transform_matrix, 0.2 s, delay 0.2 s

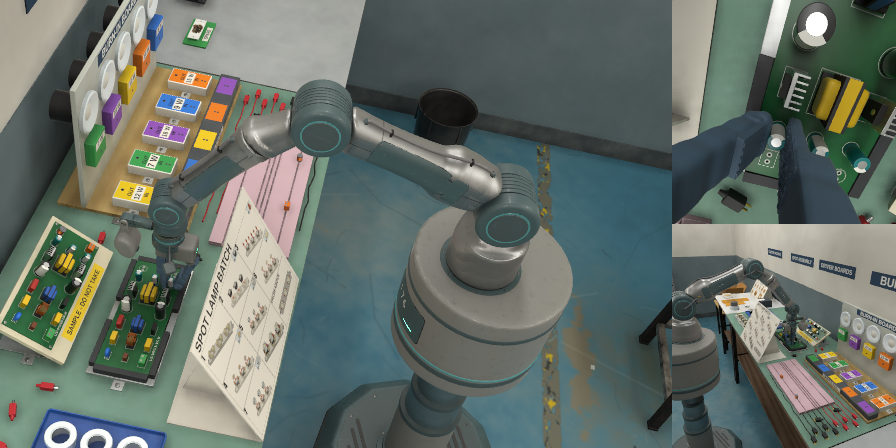R 659 -166 40, 0 0 -100, 93 -36 0, 12. Base. Camera 771 1005 1523, -25 -64 -73, -96 22 15
matrix: 0.357 0.934 0.003 0.659 0.934 -0.357 0.000 -0.166 0.001 0.003 -1.000 0.040; gripper: 0.012
base: 0.000 0.000 0.000

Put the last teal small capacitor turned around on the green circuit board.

matrix: 0.357 0.934 0.002 0.658 0.934 -0.357 0.000 -0.166 0.001 0.002 -1.000 0.038; gripper: 0.023
